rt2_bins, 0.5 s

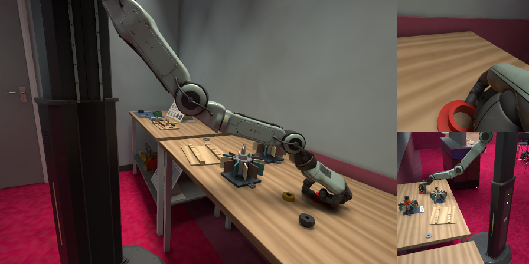R 751 305 4, 5 33 -94, 100 -9 2, 30, tips 22 22 129, 22 91 131, 8 52 90, -13 48 79. Base. Camera 624 -440 372, -45 86 -24, 88 47 6

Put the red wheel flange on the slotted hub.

0 127 128 127 128 128 128 230 128 135 127 129 121 126 128 127 125 128 128 125 128 128 128
